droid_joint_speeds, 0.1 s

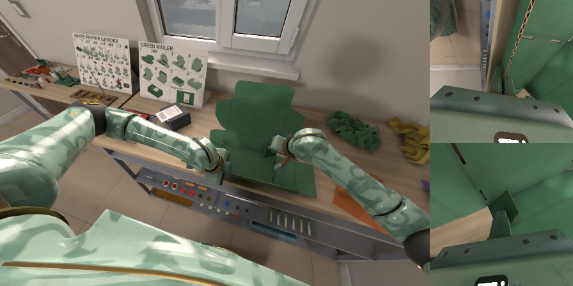R joints 49 30 -60 101 59 -86 88, 536 -107 68, 49 20 -85, 2 97 24, 0. L joints 74 36 -104 120 60 -67 23, 388 52 47, 29 -35 -89, 95 0 31, 3. Torso joints 383. Base. Head 17 52. Camera 123 23 563, 59 18 -78, 29 -96 0

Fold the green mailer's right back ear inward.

[0.01, 0.38, 0.13, 0.77, 0.38, -0.54, 0.39, 1.00, 0.00, -0.01, 0.00, 0.02, -0.01, -0.03, 0.03, 1.00, 0.000, 0.000, 0.000, 0.00, 0.00, 0.00]
